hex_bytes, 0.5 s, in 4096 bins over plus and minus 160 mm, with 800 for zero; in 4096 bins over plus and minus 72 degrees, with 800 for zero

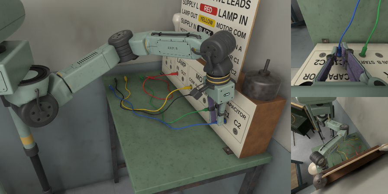R 240 414 554, 21 98 6, -29 0 96, 11. Base. Camera 504, 1 52 86, 100 -1 0

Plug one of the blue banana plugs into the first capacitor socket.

7E98028078017F97FEC827FB800800
